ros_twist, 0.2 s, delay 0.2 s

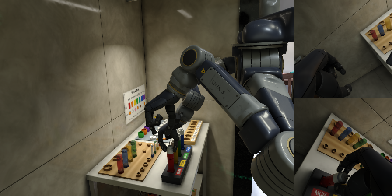R 376 69 137, -7 -1 -100, 98 -16 -6, 23, tips 15 25 124, 25 63 125, 6 63 125, -10 43 56, -22 41 51. L 342 279 303, 0 0 -100, -100 1 0, 14, tips 15 -27 124, 15 -67 126, 6 -44 74, -10 -40 66, -21 -39 60. Base. Camera 154 843 545, 36 -90 -23, -93 -36 -6

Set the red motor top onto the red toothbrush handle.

right_twist: {linear: {x: -0.002, y: -0.002, z: 0.000}, angular: {x: 0.00, y: -0.04, z: 2.02}}
right_gripper: {position: 0.036}
right_thumb: {thumb_x: 0.000, thumb_y: -0.007, thumb_z: 0.000}
right_index: {index_x: 0.001, index_y: 0.033, index_z: 0.000}
right_middle: {middle_x: 0.000, middle_y: 0.019, middle_z: 0.000}
right_ring: {ring_x: 0.002, ring_y: -0.002, ring_z: 0.023}
right_little: {little_x: -0.002, little_y: -0.005, little_z: 0.015}
left_twist: {linear: {x: 0.000, y: 0.000, z: 0.000}, angular: {x: 0.00, y: 0.00, z: 0.00}}
left_gripper: {position: 0.014}
left_thumb: {thumb_x: 0.000, thumb_y: 0.000, thumb_z: 0.000}
left_index: {index_x: 0.000, index_y: 0.000, index_z: 0.000}
left_middle: {middle_x: 0.000, middle_y: 0.000, middle_z: 0.000}
left_ring: {ring_x: 0.000, ring_y: 0.000, ring_z: 0.000}
left_little: {little_x: 0.000, little_y: 0.000, little_z: 0.000}
cmd_vel: {linear: {x: 0.000, y: 0.000}, angular: {z: 0.00}}
